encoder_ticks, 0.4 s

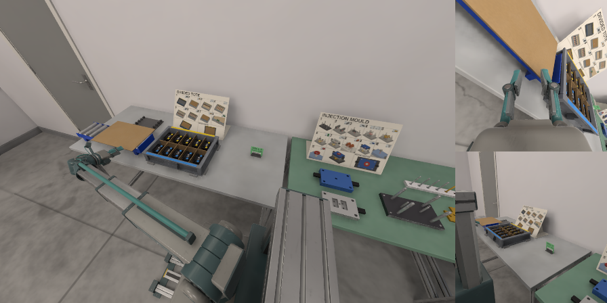R joints 12 81 186 186 -68 -75 42, 854 -384 83, 0 -92 -39, -62 -31 72, 36. Torso joints 656. Base. Camera -19 93 799, 23 -67 -70, -95 -32 0
2187,2974,186,186,1270,1191,2521,36,656,0,0,2048

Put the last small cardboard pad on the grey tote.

2157,2926,226,226,1062,1147,2299,36,656,0,0,2048
